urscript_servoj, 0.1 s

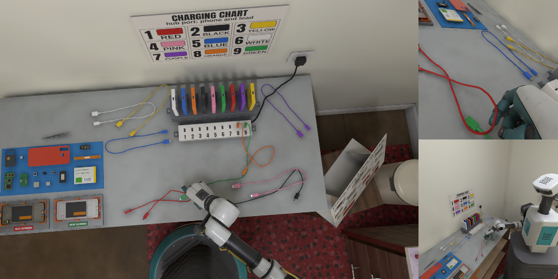R joints -23 30 121 33 -54 13, 343 -270 860, 1 25 -97, 100 9 3, 14, tips 17 26 107, 17 67 108, 7 43 74, -10 40 65, -21 39 59. Torso joints 430. Base. Camera 311 -343 2091, 14 -9 -99, -61 -79 -1
servoj([-0.4053, 0.5278, 2.1202, 0.5806, -0.9346, 0.2304])
rq_move(218)
set_thumb([0.017, 0.026, 0.107])
set_index([0.017, 0.067, 0.108])
set_middle([0.007, 0.043, 0.074])
set_ring([-0.010, 0.040, 0.065])
set_little([-0.021, 0.039, 0.059])
set_torso([0.430])
set_base([0.000, 0.000, 0.0000])

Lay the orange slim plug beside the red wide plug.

servoj([-0.4012, 0.6995, 2.1467, 0.7368, -0.9326, 0.2824])
rq_move(226)
set_thumb([0.018, 0.027, 0.106])
set_index([0.017, 0.063, 0.108])
set_middle([0.007, 0.043, 0.075])
set_ring([-0.010, 0.040, 0.066])
set_little([-0.021, 0.040, 0.058])
set_base([0.000, 0.000, 0.0001])
